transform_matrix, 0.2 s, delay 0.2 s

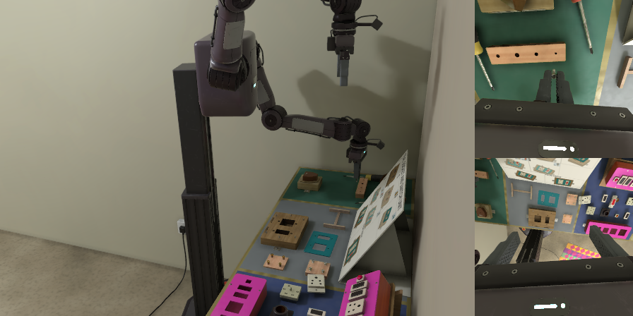R 426 -275 602, 0 0 -100, 0 -100 0, 110. L 535 142 97, 0 0 -100, -36 -93 0, 7. Base. Camera 327 -1517 870, -16 91 -38, 99 15 -6
right matrix: 1.000 0.001 -0.003 0.426 0.001 -1.000 0.001 -0.275 -0.003 -0.001 -1.000 0.602; gripper: 0.110
left matrix: 0.934 -0.358 0.001 0.535 -0.358 -0.934 0.004 0.142 -0.001 -0.005 -1.000 0.097; gripper: 0.007
base: 0.000 0.000 0.000

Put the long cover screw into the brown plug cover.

right matrix: 1.000 0.001 -0.002 0.424 0.001 -1.000 0.001 -0.274 -0.002 -0.001 -1.000 0.602
left matrix: 0.994 0.113 -0.002 0.452 0.113 -0.994 0.000 0.176 -0.002 -0.001 -1.000 0.111; gripper: 0.000
